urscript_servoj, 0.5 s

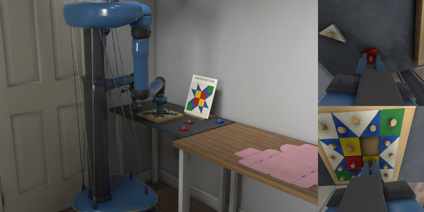R joints -30 -5 103 0 -97 22, 362 -54 37, 0 0 -100, 13 -99 0, 11. L joints 1 -15 110 0 -94 -31, 341 218 26, 0 0 -100, -50 -87 0, 26. Torso joints 696. Base. Camera -1365 -2098 810, 62 74 -26, 77 -64 0
servoj([-0.5191, -0.0907, 1.7914, 0.0016, -1.6980, 0.3843]) # right
rq_move(226) # right
servoj([0.0104, -0.2648, 1.9161, 0.0026, -1.6488, -0.5347]) # left
rq_move(185) # left
set_torso([0.696])
set_base([0.000, 0.000, 0.0000])

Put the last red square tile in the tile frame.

servoj([-0.5193, -0.0898, 1.7896, 0.0015, -1.6974, 0.3845]) # right
rq_move(199) # right
servoj([0.0111, -0.2637, 1.9137, 0.0027, -1.6481, -0.5354]) # left
rq_move(247) # left
set_base([0.000, 0.000, 0.0003])
